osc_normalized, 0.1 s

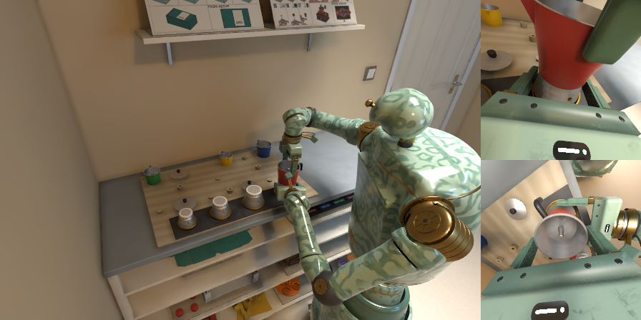R 383 -223 1017, 0 -1 -100, -25 97 -1, 93. L 383 -219 924, 9 -94 -32, -100 -9 1, 85. Base. Camera 501 725 1637, 7 -84 -53, -100 -9 0

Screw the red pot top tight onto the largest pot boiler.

[0.001, -0.005, -0.001, 0.003, -0.006, -0.333, -0.50, 0.000, 0.000, 0.000, 0.000, 0.000, 0.000, -0.27, 0.000, 0.000, 0.000]
